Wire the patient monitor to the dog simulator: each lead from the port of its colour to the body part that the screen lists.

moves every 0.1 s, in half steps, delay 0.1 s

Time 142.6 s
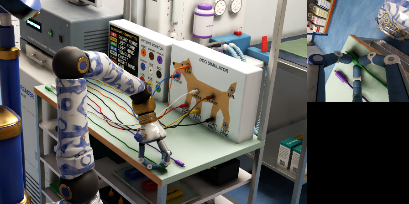C524 R516709601530587460448550569014t500479631i511504631m489504632e450616572

R498504501t500502501i498501499m503501499
R498502501
R499500498
R499496498
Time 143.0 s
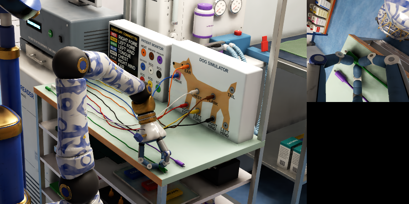C524 R515709601530586460448550569011t500482630i510505630m490505630e450616572

R499492498
R500488500t500502500i497498499m503498499
R502482499t500504499i496498499m504498499
R500478500i495498498m505498498
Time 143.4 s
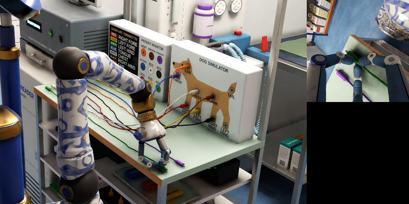C524 R515707601530587460448550569010t500483631i510505631m491505631e451615570

R500476500t500504499i494497497m506498497e496498490
R500478500t500503499i493497496m507497496e494498494
R500488500t500504498i492496495m508496495e494500499
Rt500504498i491496494m509496494
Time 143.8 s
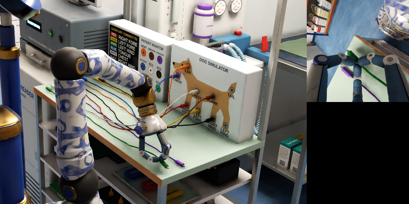C524 R515702601530587460448550569006t500487630i509504632m491504632e450615568

Rt500504498i490496493
Rt500504499i489496493m510496493
Ri488496492m511496492
R500498500t500503500i487496492m512496492
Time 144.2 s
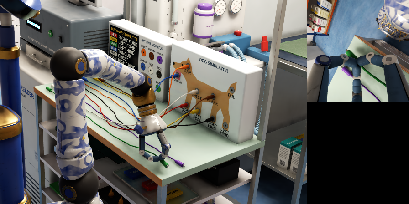C524 R515702601530586460448550569003t500490628i509502631m491502632e449615568

R500492500500494500500t500504499i486496491m513495491
R500484500499488498500i486495490m514495490
R501476502500478496500t500505498m515495490
R503468505500470496500t500503499i487496492m513496492
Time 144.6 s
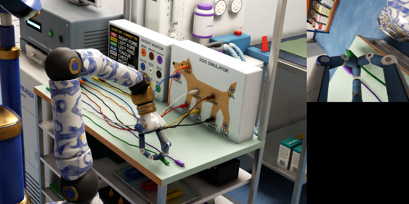C524 R515700601533586462444551565002t500491629i509502632m491502632e446615568

R507460512500466496500t500502500i489497493m511497493
R517456520499464494500t500501501i491498495m509498495e473504479
R526460531499464494500t500500501i492499496m508499496e490500485
R533464541499464494500t500499501i493499496m507499496
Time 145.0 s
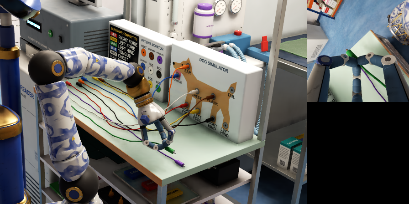C524 R518692604544585470432553551002t500491630i509502633m491502633e436617566

R538472549499464494500i494499497m506499497e509498504
R540482553499462494500t500499501i494500497e519496507
R544492555500462493500t500499501i495500497m505500497
R547498556500464493500i495500498m505500498
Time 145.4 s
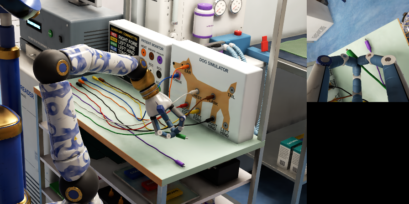C524 R527686616555582485422557527002t500490631i509502634m491502634e439616566

R547504556500464493500t500499501
R547510556501462494500m504500498
R546514554501462494500t500499501i496500498
R547520553499462494500
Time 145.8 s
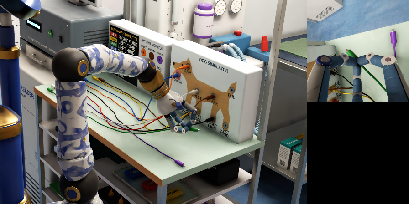C524 R538686629561579501421561505003t500490631i509503634m491503634e451614565

R547524553499462494500e599504481
R550524549501462494500e589510484
R547524549501462494500e581514490
R548524543501462494500
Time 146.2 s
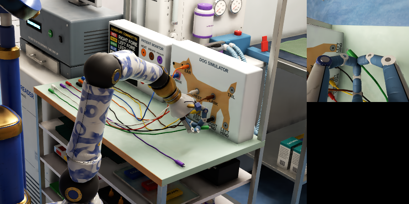C524 R549691640561577518425564482003t500490632i509503634m491503634e472615561

R543522539501462494500
R541518531501464494500
R535514525501468494500
R529512520501474494500
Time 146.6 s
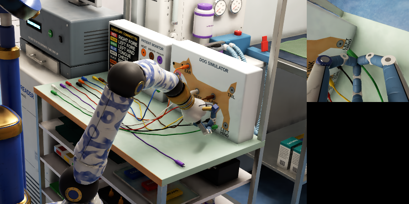C524 R558695649557575534436566462003t500490632i509503634m491503634e488619559

R520508516501484497500
R515504512
R509502506500498500500
hold
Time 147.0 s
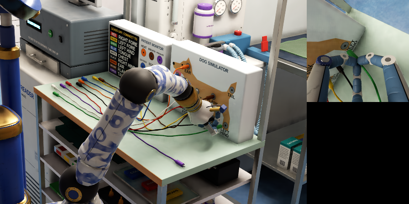C524 R563697652555574539441567456003t500490632i509503634m491503634e496623557

R499500498502500499500
hold
hold
R504500502501498502500
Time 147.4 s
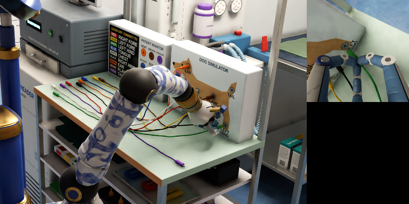C524 R563697652555573540441568456003t500490632i509503634m491503634e496623557

R507500503
R509500504498496501500
R510500505
R510500505e508504505
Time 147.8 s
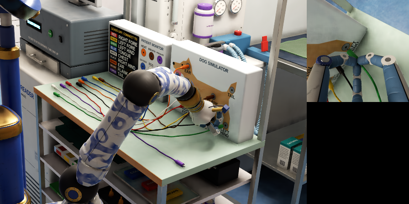C524 R564697653553574541442567454003t500490632i509503634m491503634e498624557

R506500506e503502505
R505498504e505502504
R507498503e506502501
R506500501e506502501
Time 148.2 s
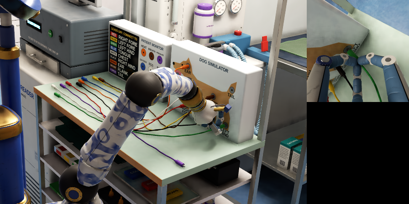C524 R566697653553574541442567454003t500490632i509503634m491503634e500625557

R506502501e504502502
R505502504t500499501e504504502
R504502507e505504504
R504500507e505502504
